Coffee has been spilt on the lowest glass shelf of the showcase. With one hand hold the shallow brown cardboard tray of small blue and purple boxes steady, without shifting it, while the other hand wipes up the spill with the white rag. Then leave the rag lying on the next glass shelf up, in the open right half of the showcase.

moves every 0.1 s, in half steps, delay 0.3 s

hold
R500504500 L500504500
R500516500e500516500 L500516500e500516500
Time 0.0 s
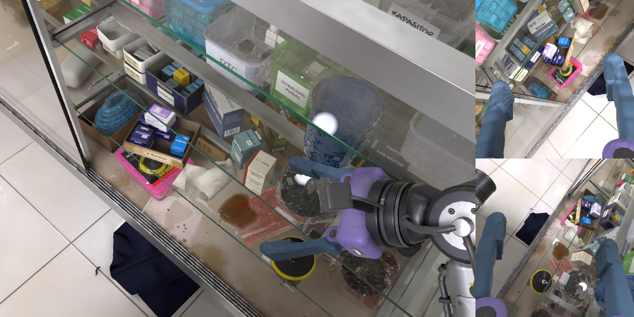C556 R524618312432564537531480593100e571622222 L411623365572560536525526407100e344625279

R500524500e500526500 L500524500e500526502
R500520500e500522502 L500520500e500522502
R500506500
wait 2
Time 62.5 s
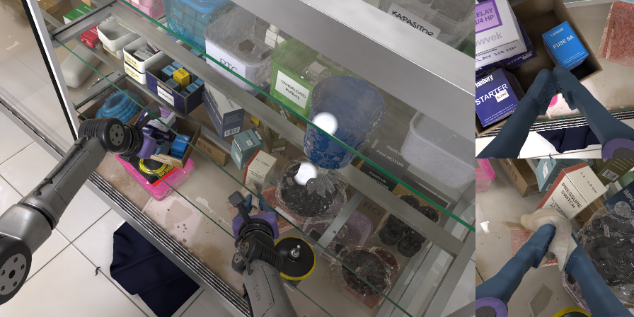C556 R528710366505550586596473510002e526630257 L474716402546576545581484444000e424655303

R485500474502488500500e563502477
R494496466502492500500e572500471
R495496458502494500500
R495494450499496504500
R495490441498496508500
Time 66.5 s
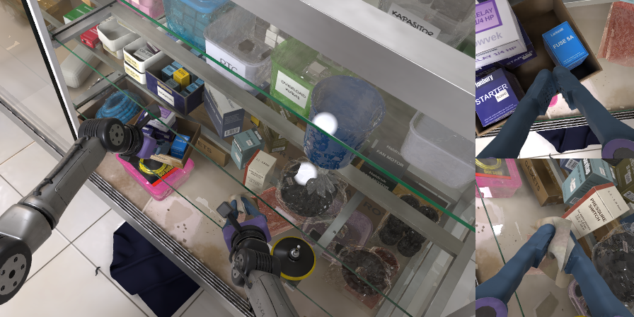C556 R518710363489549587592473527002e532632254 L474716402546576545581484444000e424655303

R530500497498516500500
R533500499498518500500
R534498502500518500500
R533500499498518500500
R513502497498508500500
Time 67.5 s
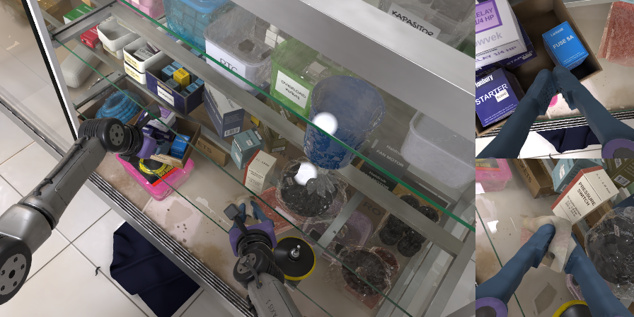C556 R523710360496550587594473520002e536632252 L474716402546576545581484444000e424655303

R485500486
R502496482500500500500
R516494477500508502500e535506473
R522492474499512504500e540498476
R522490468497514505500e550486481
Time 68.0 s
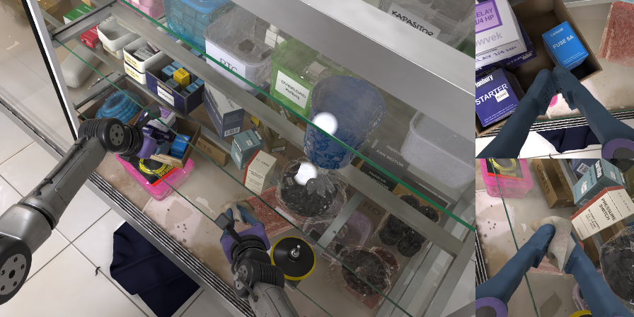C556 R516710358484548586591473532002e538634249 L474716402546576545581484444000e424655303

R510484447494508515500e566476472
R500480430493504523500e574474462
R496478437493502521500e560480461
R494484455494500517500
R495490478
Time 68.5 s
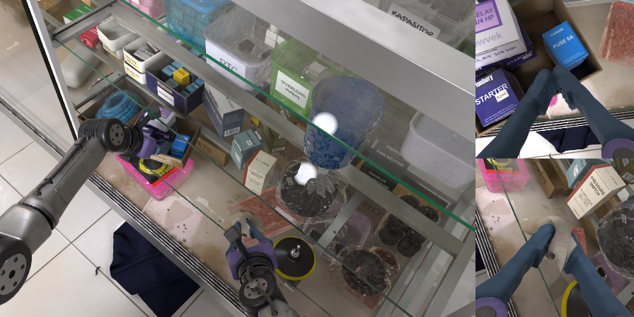C556 R521707346488550586595482524002e552631242 L474716402546576545581484444000e424655303

hold
R500500500
hold
hold
hold
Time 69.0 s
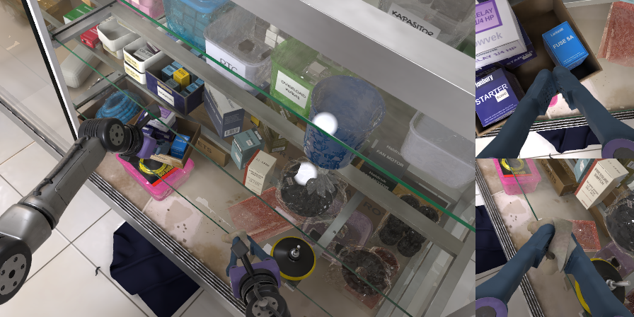C556 R520704338483551584597492524002e561628236 L474716402546576545581484444000e424655303

hold
hold
hold
hold
hold
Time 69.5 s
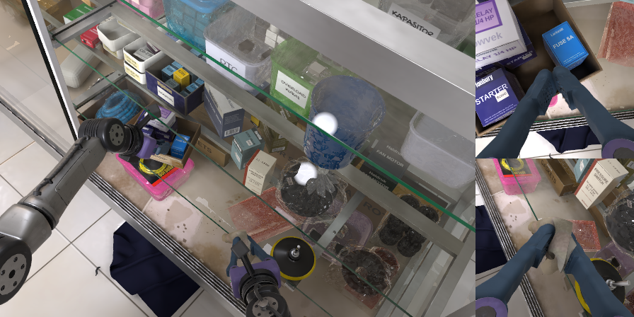C556 R520704338483551584597492524002e561628235 L474716402546576545581484444000e424655303

hold
hold
hold
hold
hold
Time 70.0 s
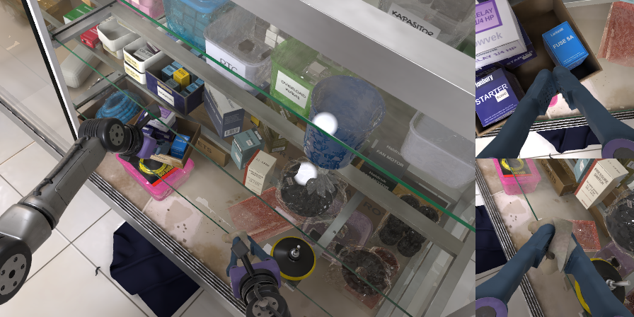C556 R520704338483551584597492524002e561628235 L474716402546576545581484444000e424655303

hold
hold
hold
hold
hold
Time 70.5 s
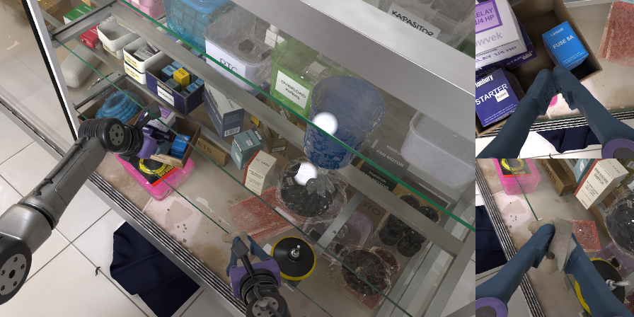C556 R520704338483551584597492524002e561628235 L474716402546576545581484444000e424655303

hold
hold
hold
hold
hold
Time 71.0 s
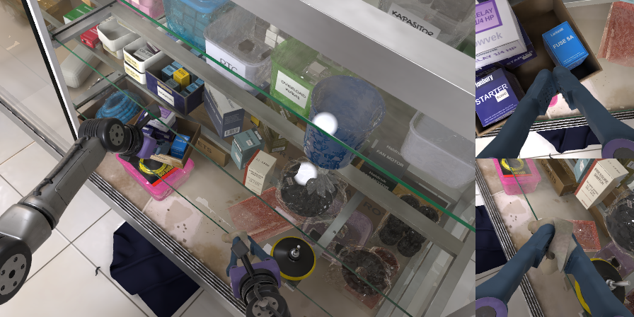C556 R520704338483551584597492524002e561628235 L474716402546576545581484444000e424655303

hold
hold
hold
hold
hold
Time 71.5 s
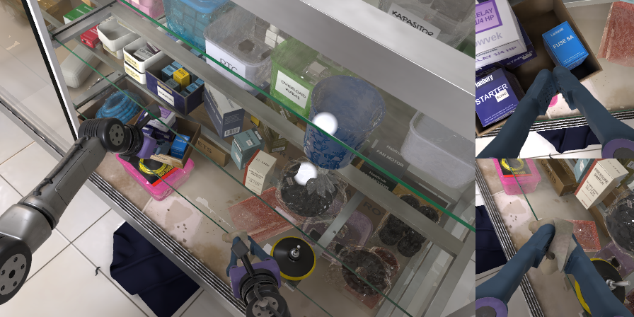C556 R520704338483551584597492524002e561628235 L474716402546576545581484444000e424655303

hold
hold
hold
hold
hold
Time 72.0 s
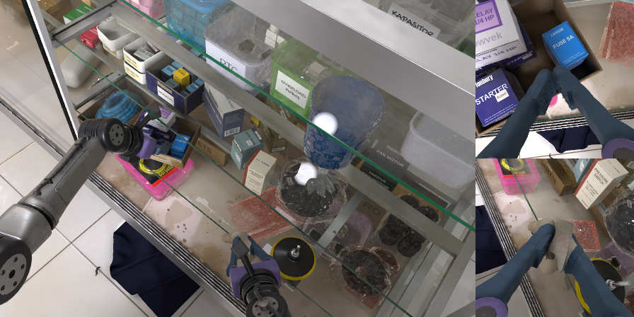C556 R520704338483551584597492524002e561628235 L474716402546576545581484444000e424655303

hold
hold
R489484485500496500500 L500492500
R477466468498494498500 L495482495
R466448453499490496500 L474478471e500514455
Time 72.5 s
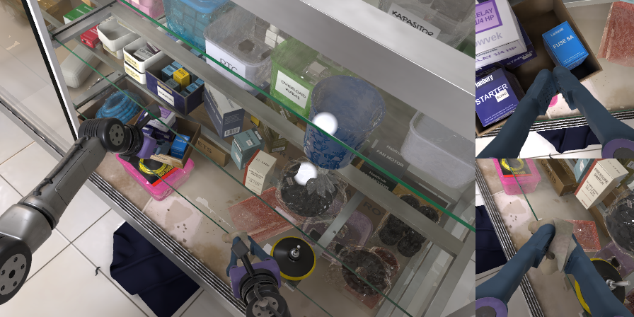C556 R520704338483551584597492524002e561628235 L474716402546576545581484444000e424655303

R461434446502488492500 L450484448e488520427
R465418455504488491500 L437486436502504500500
R470406470507488489500 L434480438504508501500
R478400487509490486500 L439464445506516501500
R486396499512492484500 L440448456510524502500
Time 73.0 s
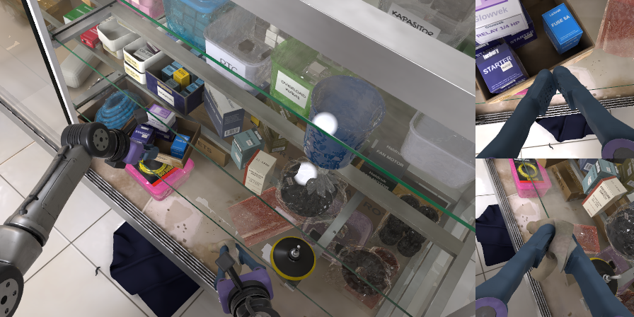C556 R513693328480552583595489530002e570618235 L468712396546577545581484444000e423658294

R493394505514492485500 L445442465512528501500
R494394509514492485500 L449440470512530501500
R494396517515494487500 L451438472512530503500e422494492
R494400525515494487500 L453440473512530503500
R499412547513494487500 L462450477510526502500
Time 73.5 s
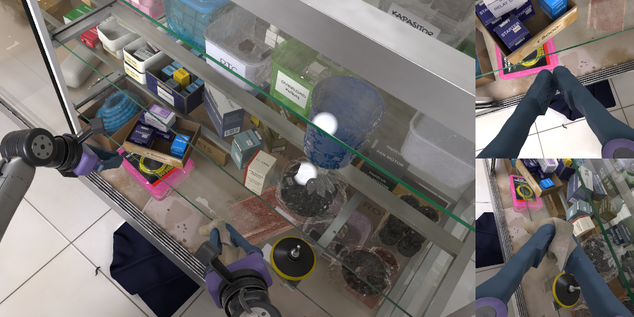C556 R508665325479547586589473537002e577599238 L451701382552574543571490431000e407661280

R504430571509496490500 L473462484508520502500
R508456590506498493500 L485480493
R513480597
R514496602502500498500
R515500604
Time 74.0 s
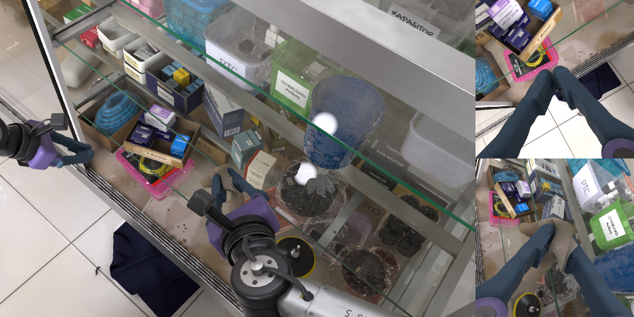C556 R508639338479538590583458537002e576581244 L439687375559572536552500414000e390659277

R515504604
R516508602
R514514598498500502500
R514520589495502503500
R510540562490504506500
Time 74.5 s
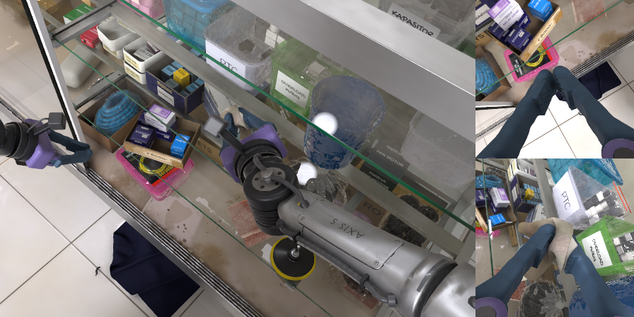C556 R511638367479537590582456537002e565581256 L439686375560572536552500414000e389659277

R506558534488508509500
R505566515485508511500
R501564504483508511500
R500554498486506509500
R502538498490504506500
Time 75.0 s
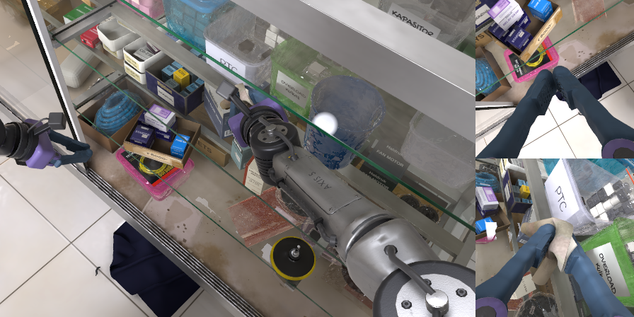C556 R514648384480543588586464537002e549587267 L439686375560572536552500414000e389659277

R502520498495504503500
R500508500498502502500
R498502500
hold
hold
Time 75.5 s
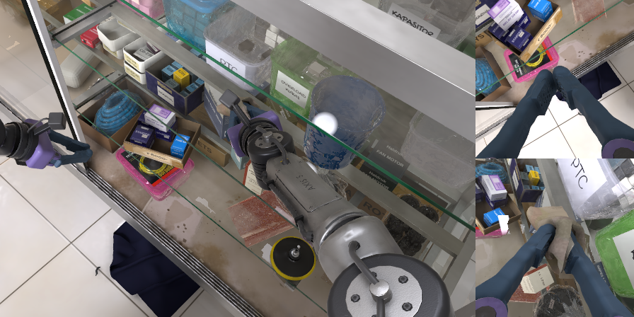C556 R515658384481550585589473536002e542591270 L439686375560572536552500414000e389659277

hold
R500500500500500500540 L500500500500502500540
R500500500500500500540 L500500500500502500540
R500500500500500500540 L500500500500500500540
R500500500500500500540 L500500500500500500540
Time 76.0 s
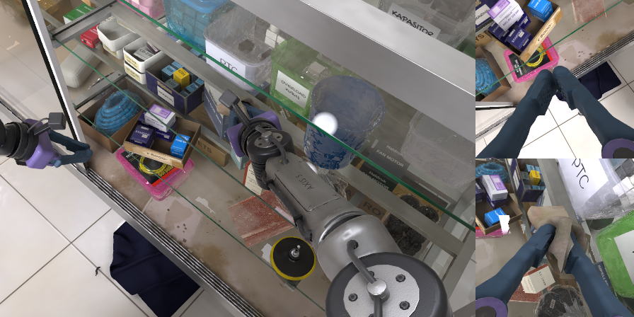C556 R514658385481550584589473536002e541591270 L439686375560572536552500414000e389659277

R500500500500500500523 L500500500500500500540
L500500500500500500540
L500500500500500500523
hold
hold
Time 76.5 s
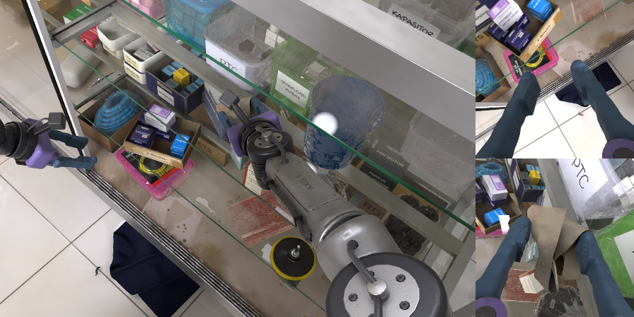C556 R514658385481550584589473536060e541591270 L439686375560572536551500414049e389659278

hold
hold
R502496490
R506486475
R510476455
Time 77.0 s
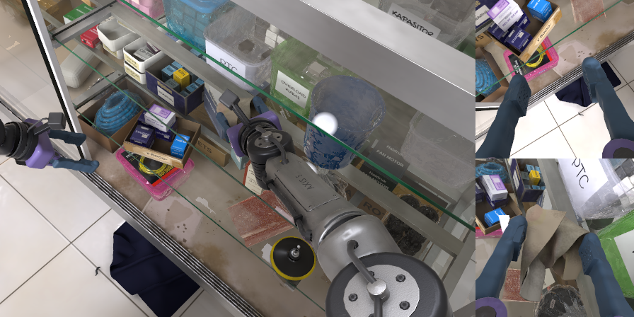C556 R514658385481550584589473536060e541591270 L439686375560572536551500414060e389659278

R512468437
R508470422497504503500
R503476408493508505500
R496486401490510506500
R495490396490510506500
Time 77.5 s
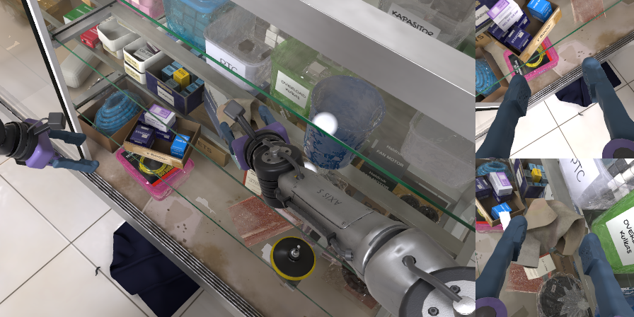C556 R517652373481550584590473536060e553584265 L439686375560571536551500414060e389658278

R495492396490510508500
R495492396490510508500
R493492396490512506500
R493492396490512506500
R494494408490510506500
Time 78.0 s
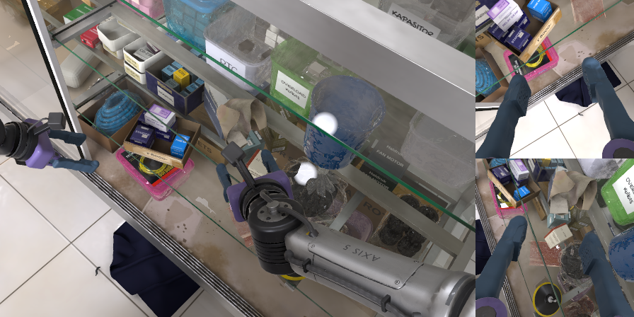C556 R516648345486556582594482529060e568573253 L439686375560571536551500414060e389659278

R496494429493508505500
R498498456495506503500
R500502482
hold
hold
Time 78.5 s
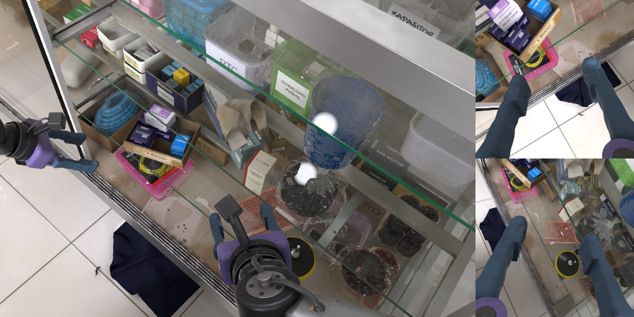C556 R514646321490561579597488521060e576568243 L439686375560571536551500414060e389658278

hold
hold
hold
hold
hold
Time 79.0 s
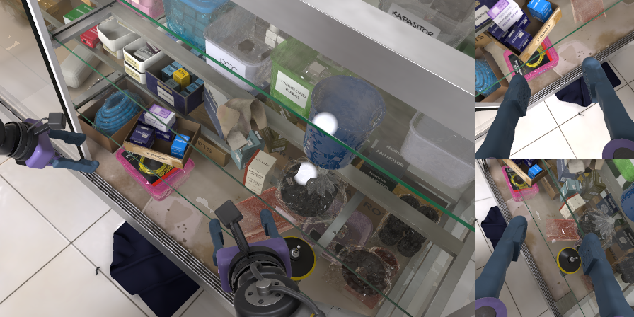C556 R514646320491561579597489520060e577568242 L439686375560572536551500414060e389659278

hold
hold
hold
hold
hold
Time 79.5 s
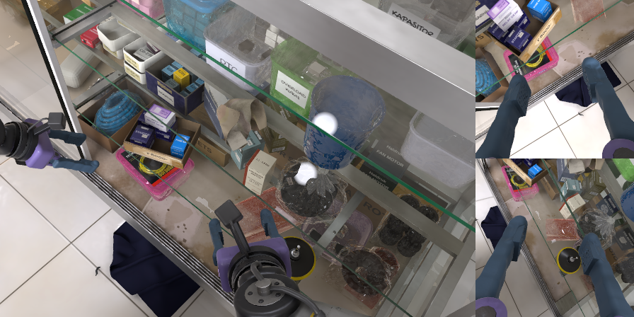C556 R514646320491561579597489520060e577568242 L439686375560572536551500414060e389659278

hold
hold
hold
hold
hold
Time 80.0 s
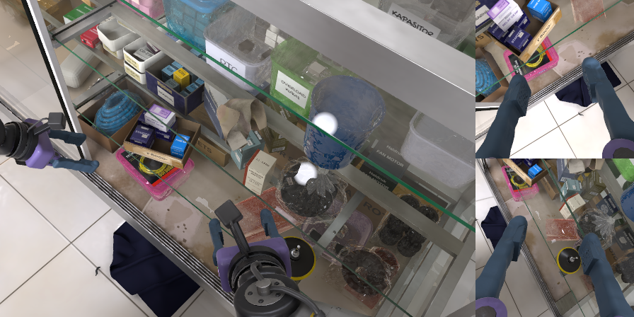C556 R514646320491561579597489520060e577568242 L439686375560572536551500414060e389659278

done
